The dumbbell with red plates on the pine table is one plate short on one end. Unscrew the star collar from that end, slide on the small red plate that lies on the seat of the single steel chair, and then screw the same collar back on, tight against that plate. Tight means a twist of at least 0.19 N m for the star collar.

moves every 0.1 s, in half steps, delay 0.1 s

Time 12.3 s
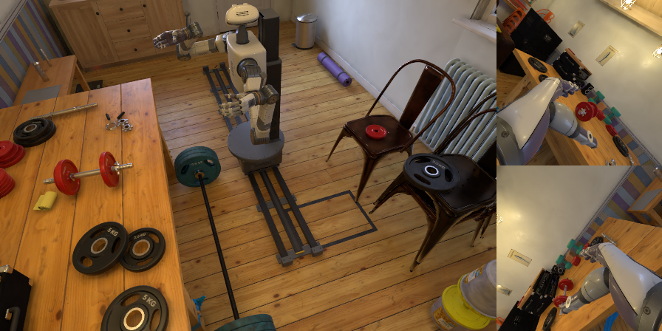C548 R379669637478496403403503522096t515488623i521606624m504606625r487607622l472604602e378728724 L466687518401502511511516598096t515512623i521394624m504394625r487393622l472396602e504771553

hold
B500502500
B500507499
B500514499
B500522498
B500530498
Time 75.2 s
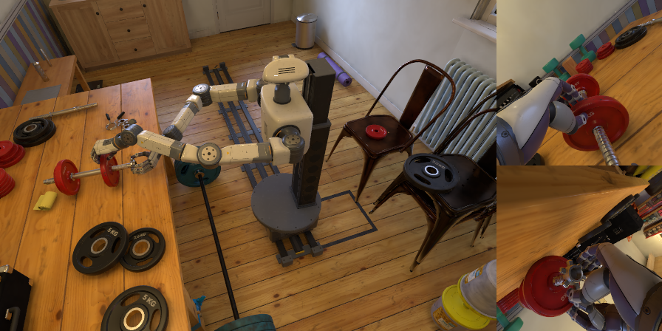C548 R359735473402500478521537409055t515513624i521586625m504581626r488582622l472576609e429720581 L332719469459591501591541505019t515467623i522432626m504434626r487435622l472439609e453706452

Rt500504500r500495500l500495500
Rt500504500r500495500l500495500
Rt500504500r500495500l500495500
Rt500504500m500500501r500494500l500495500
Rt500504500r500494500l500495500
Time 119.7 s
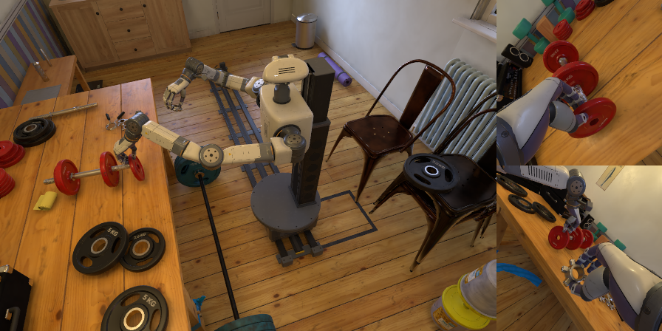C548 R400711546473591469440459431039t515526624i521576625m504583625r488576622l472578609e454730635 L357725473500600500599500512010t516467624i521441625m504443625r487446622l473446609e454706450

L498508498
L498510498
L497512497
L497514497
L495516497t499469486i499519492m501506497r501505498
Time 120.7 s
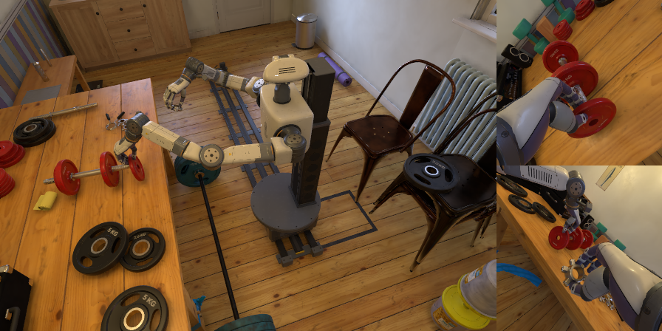C548 R400711546473591469440459431039t515526624i521576625m504583625r488576622l472578609e454730635 L357726474500600500599500512011t515468624i520441625m505443625r487446621l473446609e454706450

L477504493t500465484r501506498e499474524
L475512492500500502500t500472489i495513494m500504498r501505498e500486520
L477510493498500510500t501488497i496503499m500501500r500502499
L481510494496500518500t502499500i500497501m500498501r500499500l500499500
L485510493495500521500t502499500i501494501m500495501r500496500l500497500
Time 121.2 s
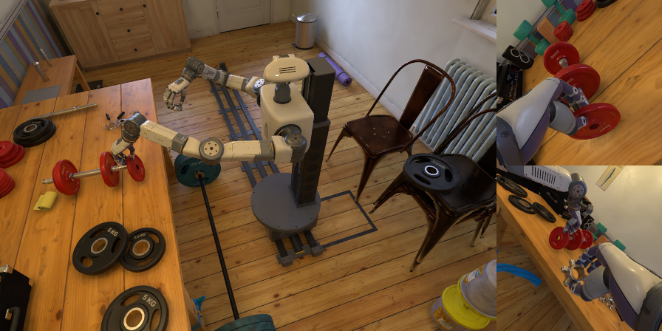C548 R401711547473591469440459431039t515526624i521576625m504583625r488576622l472578609e454730635 L354726473497600499599503512014t513475625i523446624m505445624r487446621l473446609e454702454

R495502497502498500500t503532488 L489510493495500521500t501494499i501496501m500497500r500498500l500499500
R493504494508492508500 L491506496494500525500t500493498i500496500m500497500r500497500l500497500
R490506492515484516500 L491506496493500531500t500494498i500493500m500492500r500490500l499490500
R485510486523474524500 L489504495492500535500t501497498i499487500m500486500r500484500l499483501
R483512484530468531500 L489504495492500535500t501490499i498491501m499490501r500491500l500489501
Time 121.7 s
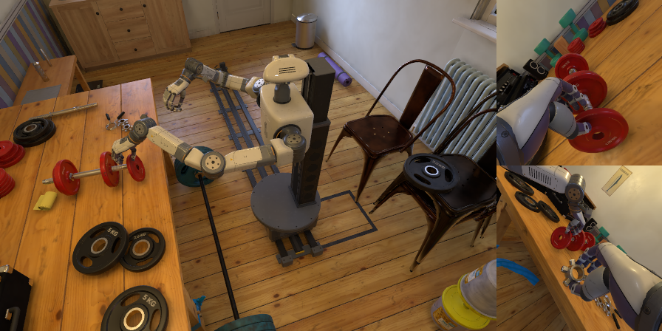C548 R399711545469591473449460424039t515526624i521576625m504583625r488576622l472578609e453730634 L352725473476597494596525511035t514487625i525437625m505437625r487438622l472438609e456710442

R484514482533464534500 L489504495492500535500t501491499i497490501m499490501r500489500l500488500
R482514482535464535500 L491506496492500535500t501490499i498491500m499492500r500491500l500490500
R481514483533464534500 L489508495492500535500t501487499e516532467
R479516483533464534500 L489508495492500537500t501486499i499494500m500494500r500494500l500493500e515534471
R481516485533464534500 L487508495492500537500t501484499e516534473
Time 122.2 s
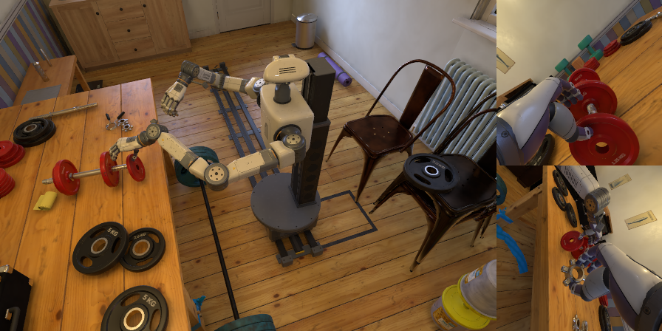C548 R395714542448584486486475404039t515526624i521576625m504583625r488576622l472578609e448730629 L351722473449585488585552509058t515495624i522422625m504422625r487422622l472420609e459717433

R479518483533464534500 L487506495494502538500t501485499i499495500m500495500r500495500l500495500
R479518483533464534500 L487504495492502537500t502483499
R477518483534464532500 L483508492492500537500t503483500i500495500m500495500r500495500l501498500
R477518483536464533500 L477508493494500527500t503481499l501498500
R477520483534464532500 L472510489t503482500i500495500m500495500r500495500
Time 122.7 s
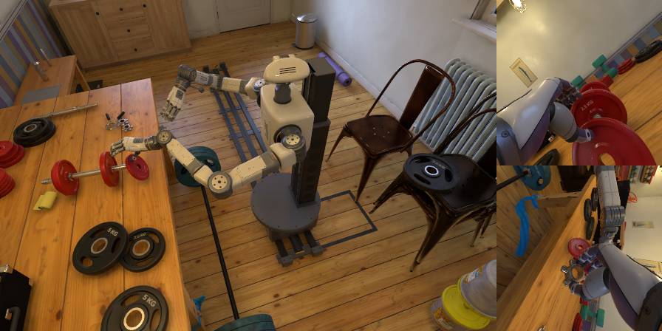C548 R391717538428569489520505402039t515526624i521576625m504583625r488576622l472578609e445730625 L351720473428568484568573504070t514500624i521416625m504415625r487415622l473414609e462724428

R480520481533464534500 L468510489t503480500i500497500m500497500
R480520481533464534500 L468508489t503482500i500495500m500496500r500495500l500497499
R480520481538466531500 L468506489t504481501i500497500m500497500l500496499
R478520481541470528500 L468506489t504480501
R479518477546474523500 L462508487t504478501l499498499
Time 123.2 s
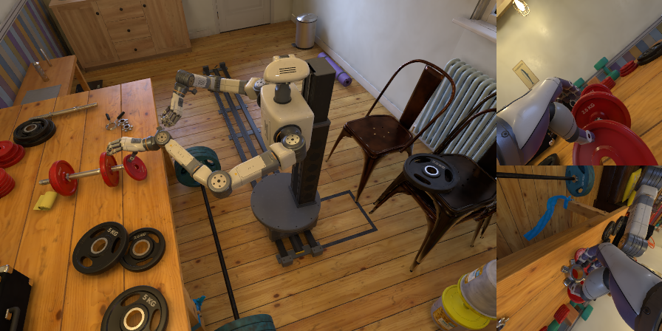C548 R386720533415550483541543420039t515526624i521576625m504583625r488576622l472578609e442729621 L348719473427567484567574503080t514504624i521410625m504410625r487409622l473409608e462724429

R481518477551480520500 L458512486t504475501
R481516475553482518500 L453516483t504472501
R479518475555482519500 L451518483t504470501
R479518475555482519500 L451518483t504469500
R481520473555484519500 L453516483t504468500
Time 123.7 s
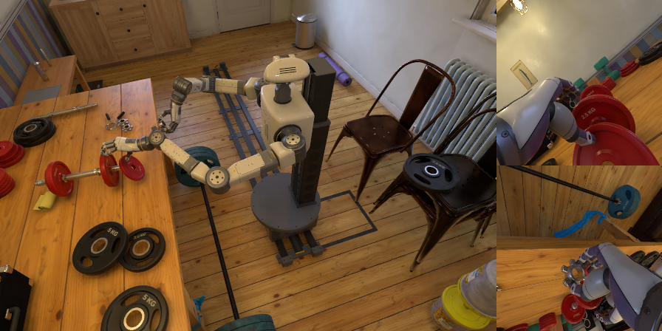C548 R383723528409540487541580456039t515526624i521576625m504583625r488576622l472578609e435722610 L342718471428567484568574504082t514506623i521410625m504410625r487409622l473411609e460722433

R481520473553484518500 L454514486t504467500
R481520473553482518500 L458512486
R481518473553482518500 L464510488t504468499
R484518472553482518500 L470510489501500506500t503478500i500505500m500505500r500505500l499501500e495494513
R482518471555484519500 L474508488502500498500t501488501e498486510
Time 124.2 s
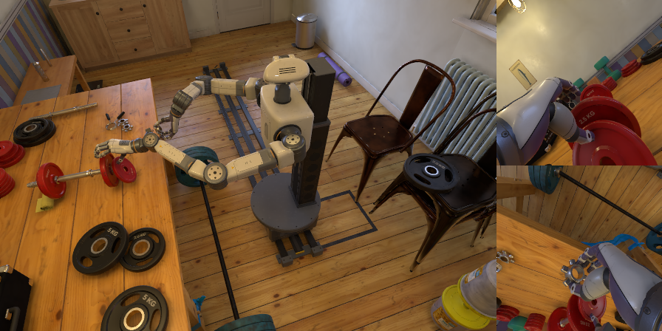C548 R379726521405529490529596503039t515526624i521576625m504583625r488576622l472578609e429715598 L335719470427567484567574504078t514502624i521410625m504410625r487409622l473411609e458721438

R481520473553484518500 L478508489507502489500t501491501i500505500m500505500r500505500l500502500
R480520471553482518500 L481508492508504483500t501492500i500505500m500505500r500505500l499500499
R482520469553482518500 L486506491508506481500t501492501i500505500m500505500r500505500l499498499
R483518467555482519500 L490504492506506481500i500505500m500505500r500505500l499497498
R483518467555482519500 L490502492506506481500t500497501i500505500m500505500r500505500l499492498
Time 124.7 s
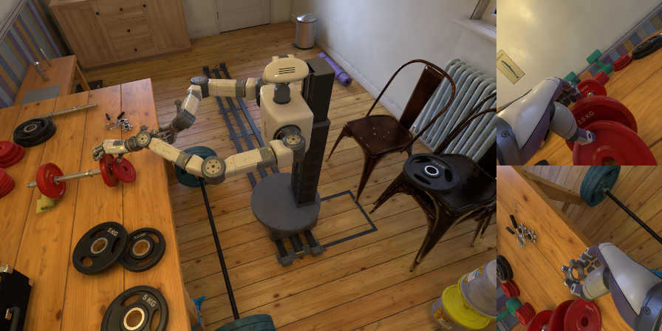C548 R375730514403518486509586550039t515526624i521576625m504583625r488576622l472578609e427710585 L334719469438578490577563505071t516504624i521418625m504418625r487417622l473418611e457715440

R483516467553482518500 L491500494507504479500i500505500m500505500r500505500
R483516465551484520500 L493500494509504479500t499496501i500505500m500505500r500505500
R485514466539488517500 L495498497509506479500t499497501i500505500m500505500r500505500
R488512464530492513500 L497498497507506479500i500505500m500505500r500505500
R488510464518496510500 L500498500505504487500i500499500m500505500r500505500
